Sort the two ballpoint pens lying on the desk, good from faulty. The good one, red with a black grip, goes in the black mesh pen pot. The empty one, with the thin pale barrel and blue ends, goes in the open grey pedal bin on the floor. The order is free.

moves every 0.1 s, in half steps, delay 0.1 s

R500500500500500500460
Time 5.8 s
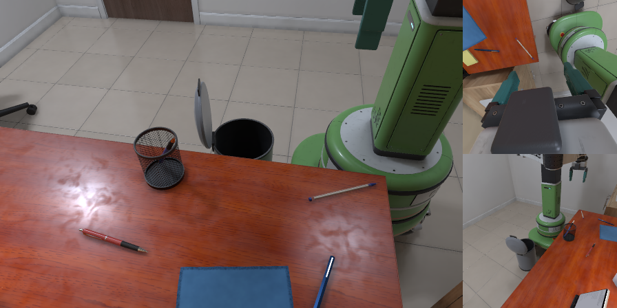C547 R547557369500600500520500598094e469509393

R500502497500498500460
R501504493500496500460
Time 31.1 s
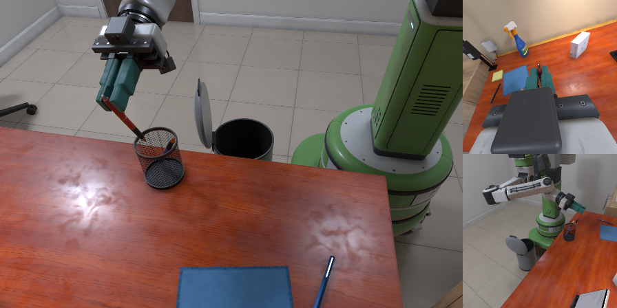C547 R455570344483532407403509521011e431552475

R503498502499498502500
R508498506496496505500
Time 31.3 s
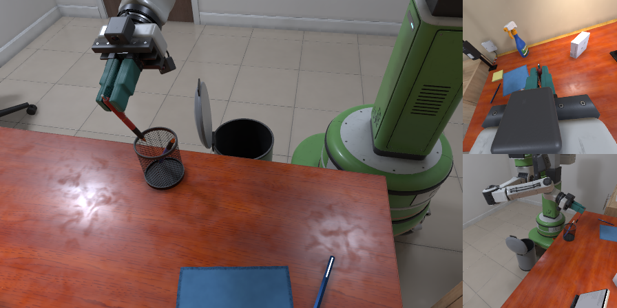C547 R455570344483532407403509520011e431552475

R511502511497492508500
R514512514495488509500
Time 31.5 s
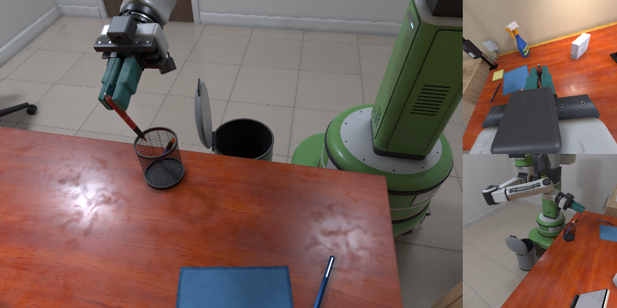C547 R456570345485530406402507518011e431552476

R512534514495490509500
R507554513496494505500
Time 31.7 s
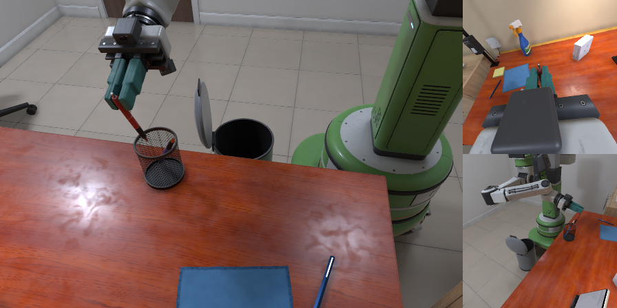C547 R458572347488528405401504514011e431553478

R506568515498496503500
R505574517
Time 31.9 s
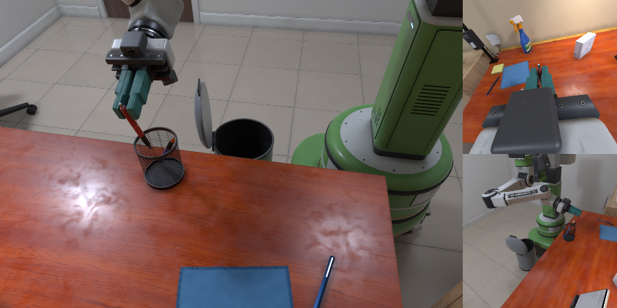C547 R458579348489527404401503512011e432558480

R503574515
R503570515e521574522
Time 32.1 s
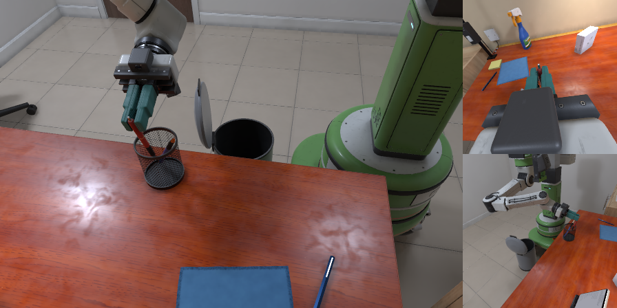C547 R459589350490526404401502511011e434569484

R503556512e524574521
R503540510e520554516
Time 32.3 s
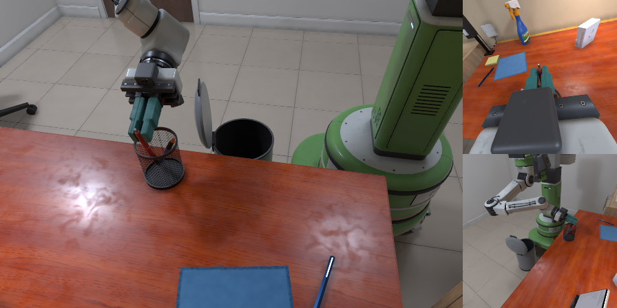C547 R459594351490526404401502512011e435573485

R501530506e514534511
R500522503500500500513e512528507
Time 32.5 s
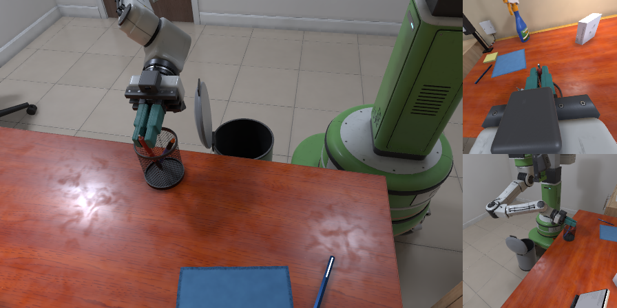C547 R459598352490526404401502511011e438580487

R500512503e508516503
Re503506502
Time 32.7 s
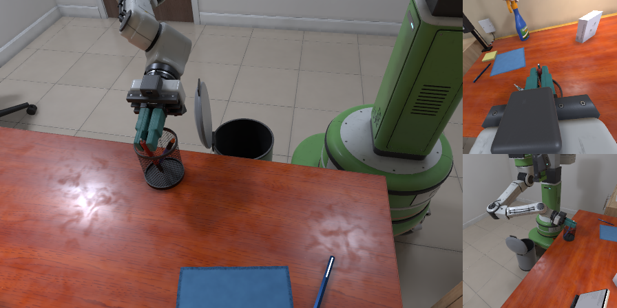C547 R459600352490526404401502511011e439583488

hold
hold
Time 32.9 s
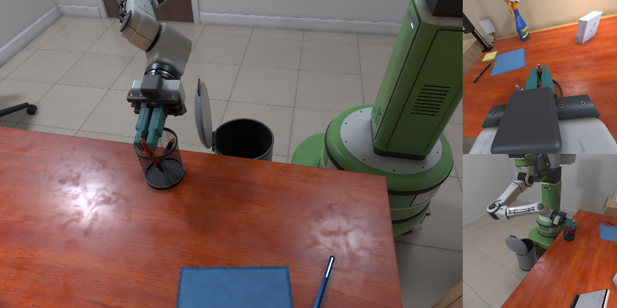C547 R459600353490526404401502511014e439584488

hold
hold
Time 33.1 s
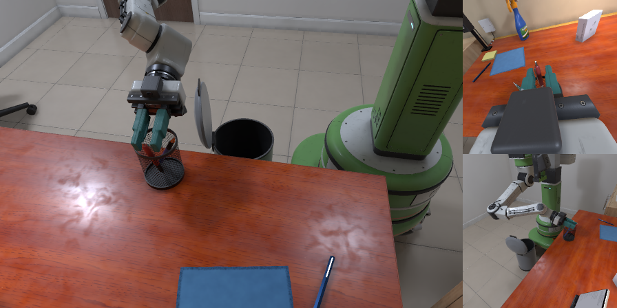C547 R459600353489526404401502512024e440584488

hold
hold
R501492506
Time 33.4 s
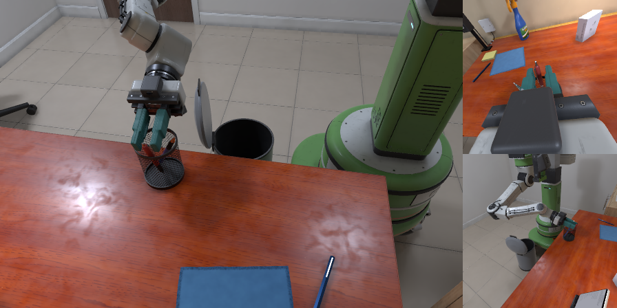C547 R459600353489526404401502512024e439584488

R501482511
R503464522
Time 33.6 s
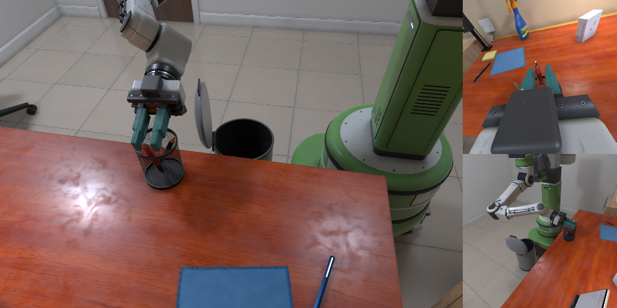C547 R459600353490526404401502511024e439583489

R504448534500500500540
R504434544500500500540
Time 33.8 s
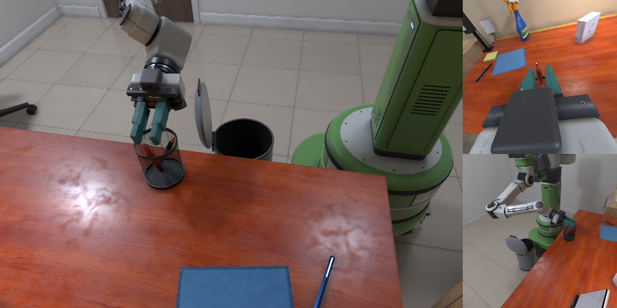C547 R459596355490526404401502511024e439581491

R506426548501500498540
R507428546500500500540
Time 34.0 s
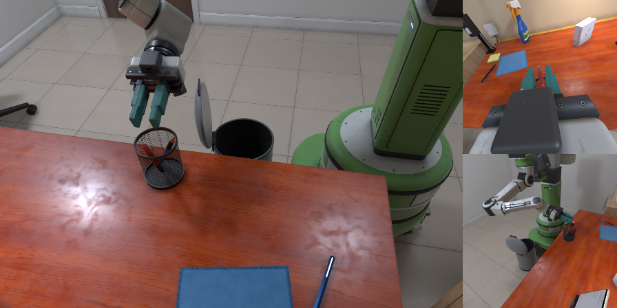C547 R460590360489527404401502512024e438575495

R506440538500500500540
R503458525500500500540
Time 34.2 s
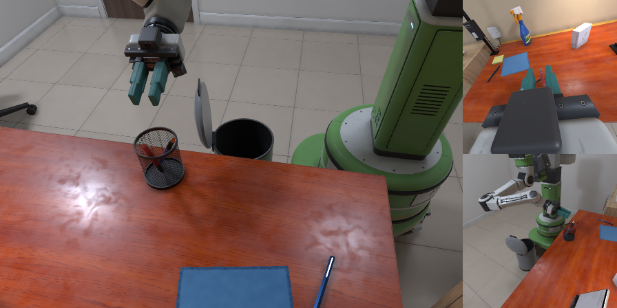C547 R460582365489527404401502512028e438567500

R502474514500500500540
R502488507500500500540
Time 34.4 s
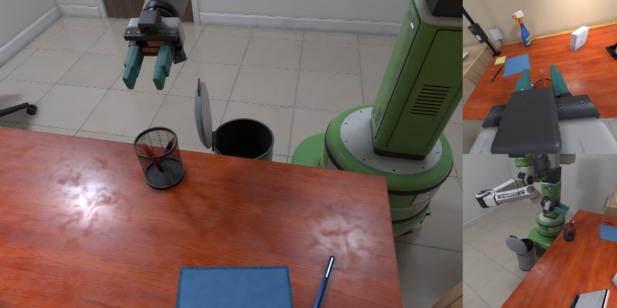C547 R461577368489527404401502512046e438562502

R500496503500500500539
hold
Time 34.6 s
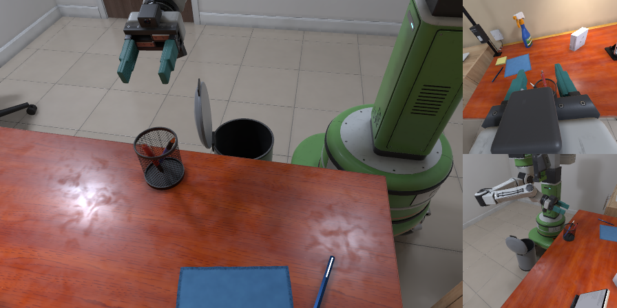C547 R461575369489527404401503512064e438561503

hold
hold
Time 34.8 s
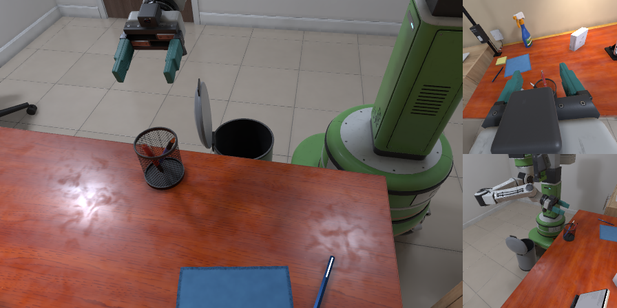C547 R461575369489527404401502512082e439561503

hold
hold
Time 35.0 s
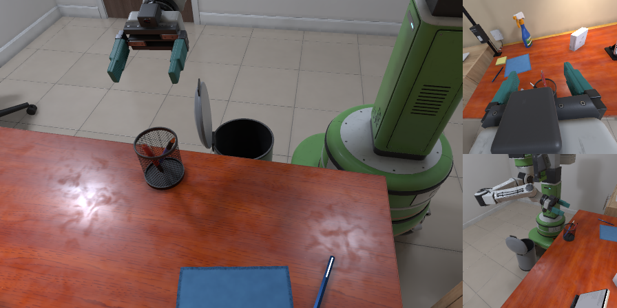C547 R461575369489527404401502512094e439561503

hold
hold
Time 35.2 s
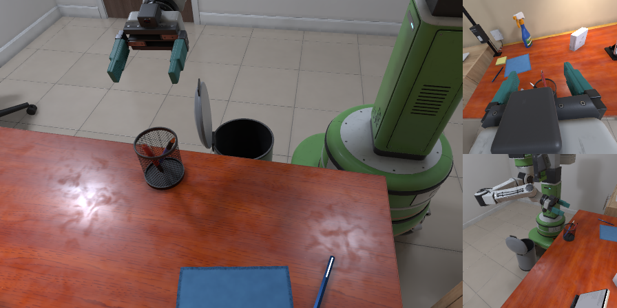C547 R461575369489527404401502512094e439561503

hold
hold
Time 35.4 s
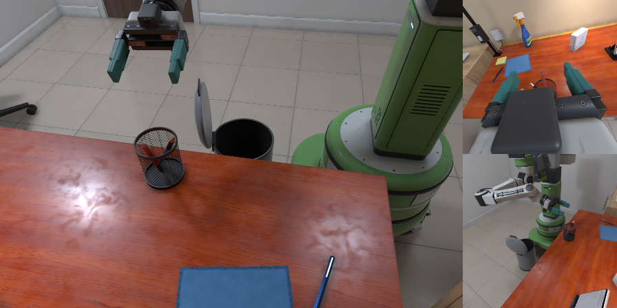C547 R461575369489527404401502512094e439561503

hold
hold
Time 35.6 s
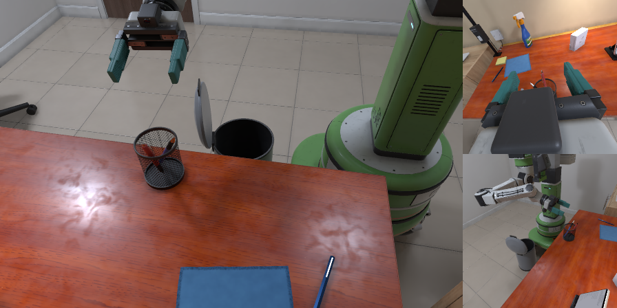C547 R461575369489527404401502512094e439561503

hold
hold
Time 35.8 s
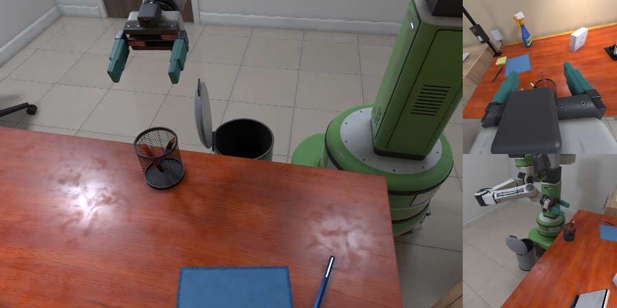C547 R461575369489527404401502512094e439561503

done
